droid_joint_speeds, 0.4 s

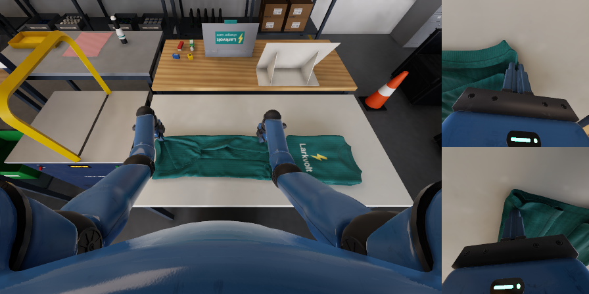R joints 2 30 55 0 -80 -112, 624 -237 17, 9 0 -100, -94 -34 -8, 0. L joints 14 35 48 1 -79 -104, 630 347 29, 7 0 -100, 100 -1 7, 5. Torso joints 736. Base. Head 0 60. Camera 96 0 846, 50 0 -86, 0 -100 0

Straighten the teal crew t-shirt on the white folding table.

[0.00, 0.00, 0.00, 0.00, 0.00, 0.00, 0.96, 0.03, 0.03, -0.05, 0.00, 0.03, -0.03, 1.00, 0.000, 0.000, 0.000, 0.000, 0.00, 0.00]
